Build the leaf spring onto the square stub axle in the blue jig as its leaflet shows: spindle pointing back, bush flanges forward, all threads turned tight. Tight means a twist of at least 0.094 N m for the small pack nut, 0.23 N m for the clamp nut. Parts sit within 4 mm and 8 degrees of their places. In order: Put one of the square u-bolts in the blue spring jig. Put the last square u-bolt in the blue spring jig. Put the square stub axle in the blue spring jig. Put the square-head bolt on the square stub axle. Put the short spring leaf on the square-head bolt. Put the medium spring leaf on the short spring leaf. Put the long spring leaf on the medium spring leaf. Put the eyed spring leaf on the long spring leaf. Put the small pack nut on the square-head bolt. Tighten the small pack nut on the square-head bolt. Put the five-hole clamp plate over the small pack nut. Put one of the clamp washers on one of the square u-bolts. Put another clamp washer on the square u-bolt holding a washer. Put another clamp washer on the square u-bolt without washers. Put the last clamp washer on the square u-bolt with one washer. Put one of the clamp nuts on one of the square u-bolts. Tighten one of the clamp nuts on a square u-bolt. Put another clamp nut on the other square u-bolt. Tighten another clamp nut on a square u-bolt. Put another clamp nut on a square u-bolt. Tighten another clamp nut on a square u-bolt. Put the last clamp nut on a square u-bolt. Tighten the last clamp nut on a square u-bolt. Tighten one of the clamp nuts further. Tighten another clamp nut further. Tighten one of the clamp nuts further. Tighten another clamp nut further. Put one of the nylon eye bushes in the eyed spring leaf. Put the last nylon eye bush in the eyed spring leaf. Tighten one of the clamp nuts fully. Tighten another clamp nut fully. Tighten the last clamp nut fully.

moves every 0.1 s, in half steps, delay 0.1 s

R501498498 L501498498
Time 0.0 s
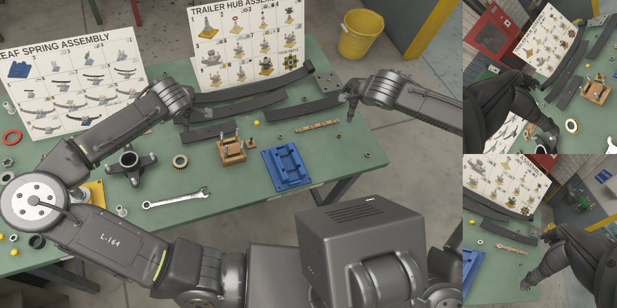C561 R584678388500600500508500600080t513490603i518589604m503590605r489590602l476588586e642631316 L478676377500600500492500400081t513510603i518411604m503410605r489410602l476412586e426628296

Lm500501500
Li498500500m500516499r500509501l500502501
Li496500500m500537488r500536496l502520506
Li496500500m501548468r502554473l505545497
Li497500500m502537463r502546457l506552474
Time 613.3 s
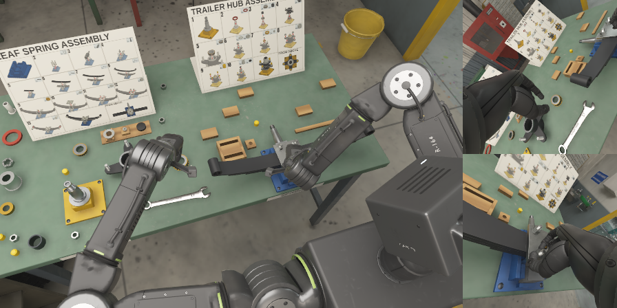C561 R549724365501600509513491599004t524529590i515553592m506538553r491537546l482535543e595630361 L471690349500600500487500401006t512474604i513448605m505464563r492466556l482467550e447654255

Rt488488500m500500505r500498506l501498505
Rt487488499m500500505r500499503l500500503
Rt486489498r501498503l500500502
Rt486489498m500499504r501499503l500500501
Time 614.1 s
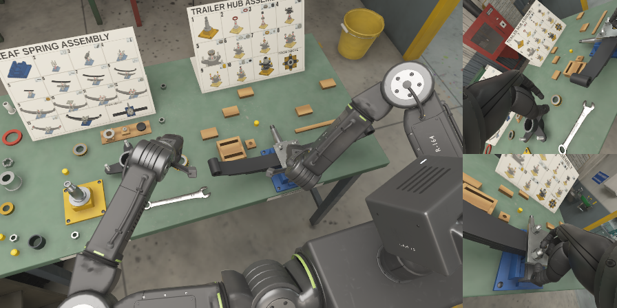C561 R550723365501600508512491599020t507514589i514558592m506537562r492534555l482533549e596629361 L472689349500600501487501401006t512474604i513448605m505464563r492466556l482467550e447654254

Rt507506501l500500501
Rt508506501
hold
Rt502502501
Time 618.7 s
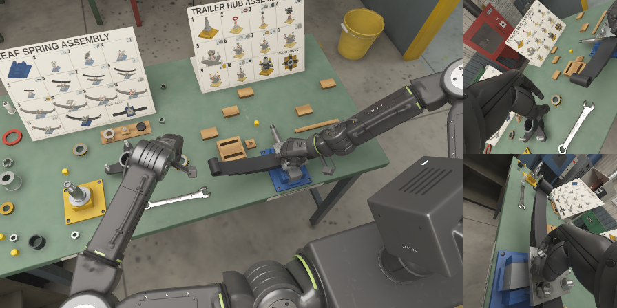C561 R549724365493600501403493524005t514526590i515551592m506536559r492534553l483533548e632635368 L471689349500600501487501401006t512474604i513448605m505464563r492466556l482467550e447654255

Rt504525483i506476480m500500497r500500498l500500498
Rr500500498l500500498
Rm500500497r500500498
Rr500500498l500500498
hold
Ri506475480m500501498r499501498l500501498
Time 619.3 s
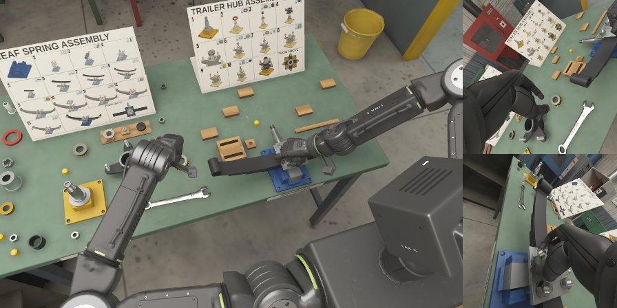C561 R549724365493600501403493524005t514526591i515551592m506536554r492533549l482533544e632635368 L471689349500600501487501401006t512474604i513448605m505464563r492466556l482467550e447654255

hold
hold
hold
Rr500501499l500501500
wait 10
R503502499502512501500
R501502498502522501500
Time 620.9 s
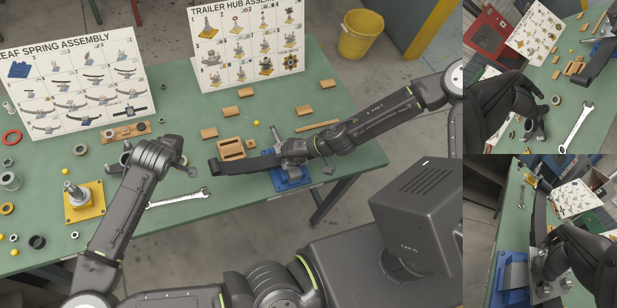C561 R549724365493600501403493524005t514526591i515551592m506537553r491535547l482535543e632634368 L471689349500600501487501401006t512474604i513448605m505464563r492466556l482467550e447654255

R503502499502530501500
R503502499500532500500
R503502499500532500500
R503502499500532500500
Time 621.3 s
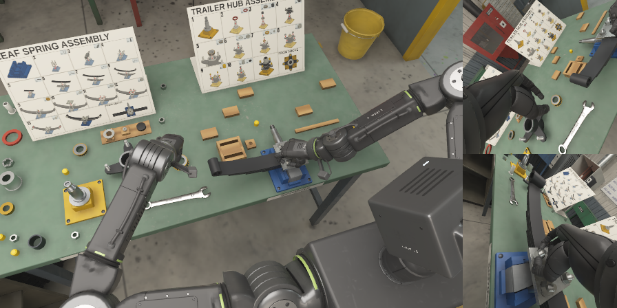C561 R549724365493600503409493540005t513527591i515551592m506537553r491535547l482535543e633638369 L471689349500600501487501401006t512474604i513448605m505464563r492466556l482467550e447654255

R503502499500534500500
R503502499500534500500
R503502499500534500500
R503502499502532501500e479512506
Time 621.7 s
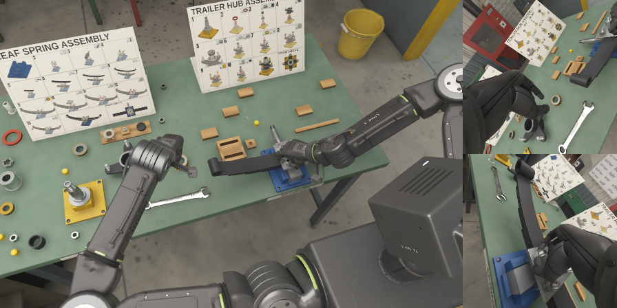C561 R549724365494600504418493557005t512527591i515551592m506537553r491535547l482535543e632642370 L471689349500600501487501401006t512474604i513448605m505464563r492466556l482467550e447654255

R503502499502534501500
R503502499500534500500
R503502499500534500500
R503502499500534500500
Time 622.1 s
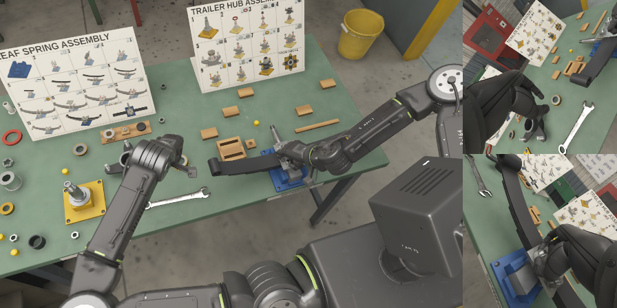C561 R549724365495600506431492572005t512527591i515551592m506537553r491535547l482535543e629644371 L471689349500600501487501401006t512474604i513448605m505464563r492466556l482467550e447654255

R503502497500534500500
R504502499500534500500e470508503
R504502499500532500500
R504502499500534500500e461494498
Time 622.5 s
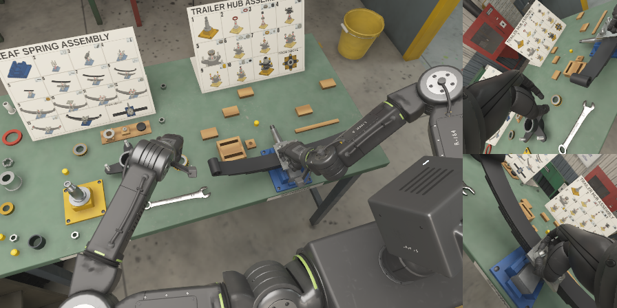C561 R549724365496600506446493584005t511527591i516551593m506537553r491535547l482535543e624646372 L471689349500600501487501401006t512474604i513448605m505464563r492466556l482467550e447654255

R505502497500534500500e452482493
R504502499502532501500e447474489
R504502499502526501500e457478491
R504502499500520500500
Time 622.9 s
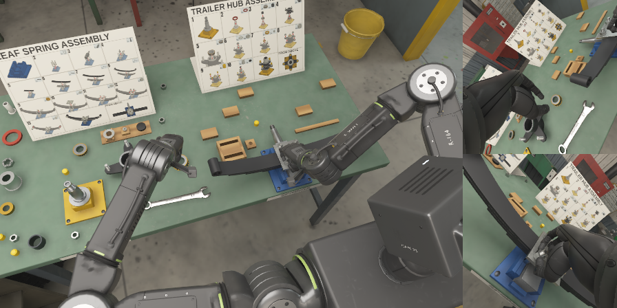C561 R548724365497600507462492592005t509527591i516552593m506537553r491535547l482535543e617643371 L471689349500600501487501401006t512474604i513448605m505464563r492466556l482467550e447654255

R506502500500516500500t510525483r500501500e473490492
R506502500500514500500
R506502500500514500500e477490493
R506502500500514500500t511525482i505475480
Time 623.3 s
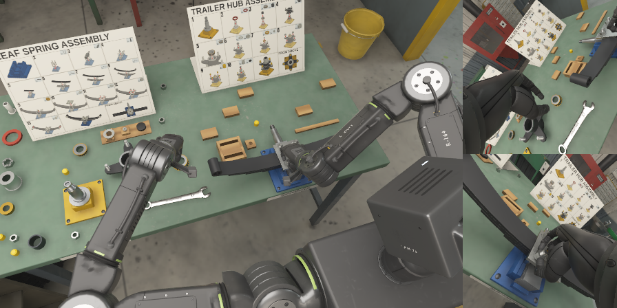C561 R548724365498600507470492595005t509527591i516552593m506537553r492536547l482535543e613640370 L471689349500600501487501401006t512474604i513448605m505464563r492466556l482467550e447654255

R507502498500512500500e477490493
R507502498500512500500
R507502498501512498500e479492493
R507502498501514498500e479494493
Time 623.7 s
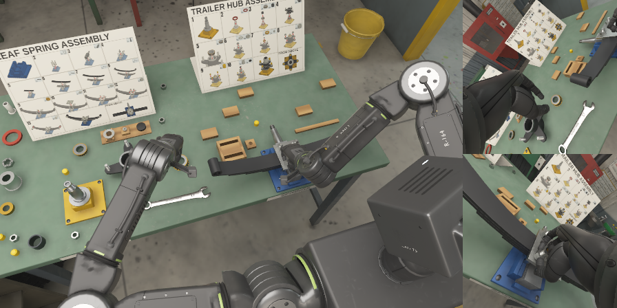C561 R548724365498600507475492597005t509527591i516552593m506537553r492536547l482535543e610638369 L471689349500600501487501401006t512474604i513448605m505464563r492466556l482467550e447653255

R507502498500514500500t512525482e478490491
R507502498500514500500
R507502498500512500500e480492491
R507502498500514500500
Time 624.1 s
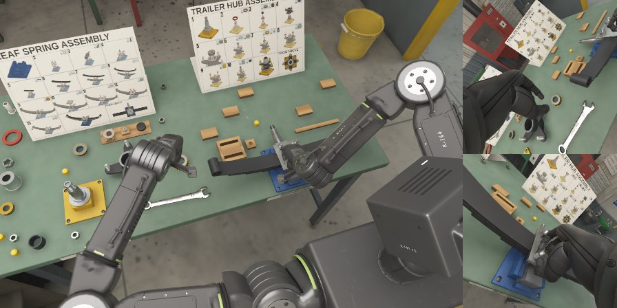C561 R548724365499600508483492598005t509527591i516552593m506537553r492536547l482535543e607637368 L471689349500600501487501401006t512474604i513448605m505464563r492466556l482467550e447654255

R507502498500514500500e480492491
R507502498500514500500
R507502498500512500500e480492491
R507502498500514500500t513525481i505475480
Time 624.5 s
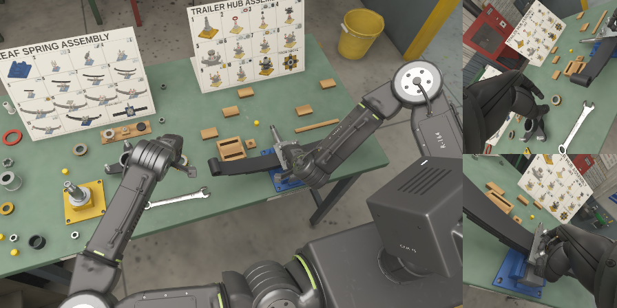C561 R548724365499600508489492599005t509527591i516552593m506537553r492536547l482535543e604635366 L471689349500600501487501401006t512474604i513448605m505464563r492466556l482467550e447654255

R507502498500514500500e480492491
R507502498500514500500
R509502499500514500500e480492490
R510502495500512500500t498517489i506475479e482492490
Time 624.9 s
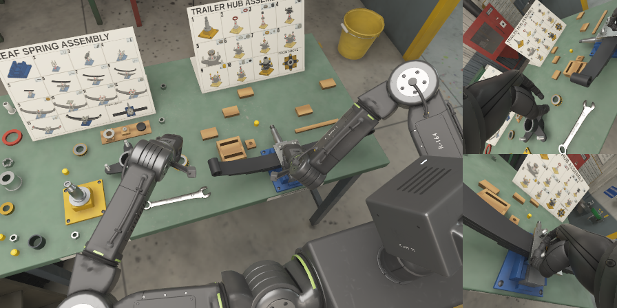C561 R548724366500600508496492600000t522543580i516547591m506537553r492536547l482535543e601634365 L471690349500600500487500401006t512474604i513448605m505464563r492466556l482467550e447653255

R511498487500512500500t496503505i505478482e479488487
R510498482500512500500t496500510i505480484e480492490
R512498483500518500500t497500507i505480483e475490486
R511500485500522500500t497502503i505478480e474496488
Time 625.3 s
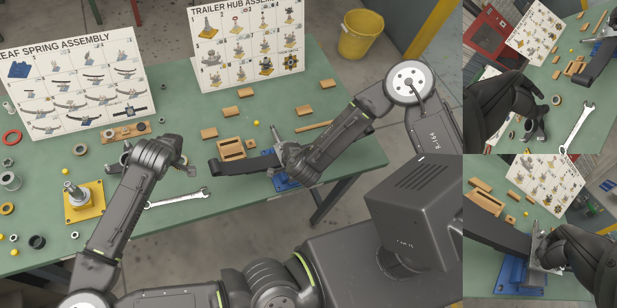C561 R548724367501600508504492600000t521552577i516542590m506537553r492536547l482536543e598631363 L471690349500600500487500401006t512474604i513448605m505464563r492466556l482467550e447654254

R513502485500518500500i506477479e480500491
Rt497502502
hold
hold
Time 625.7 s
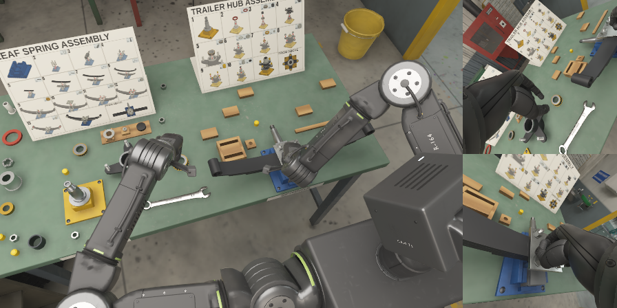C561 R548724367501600507513492599000t522553578i516541590m506537553r492536547l482536543e596630362 L471690350500600500487500401006t512474604i513448605m505464563r492466556l482467550e447654254

R516502476t498501501i506479480
R520502471500500500500t497495506i504486488m500500502r500500501l500499501
R522504469t495482510i500502497m500499504r500499503l500499502
Rt494471513i498514500m500499508r500497506l501497505
